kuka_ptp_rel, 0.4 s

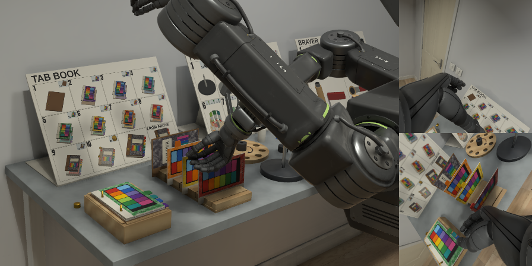R joints 101 23 -107 115 -125 67 29, 523 37 157, 56 71 -43, 22 -63 -74, 11, tips 13 28 105, 17 51 105, 4 51 105, -10 52 102, -23 53 92. L joints 134 25 -105 89 -111 69 -38, 628 48 490, 65 -54 -53, -63 -77 0, 81, tips 13 10 103, 18 -89 104, 3 -90 105, -11 -90 102, -24 -88 86. Torso joints 707. Base. Camera -226 922 643, 60 -72 -35, -76 -65 4

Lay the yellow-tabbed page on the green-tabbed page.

R: PTP_REL {A1 3.83, A2 10.48, A3 -4.90, A4 4.36, A5 -4.67, A6 -5.99, A7 -17.62}
R: GRIP(10.7)
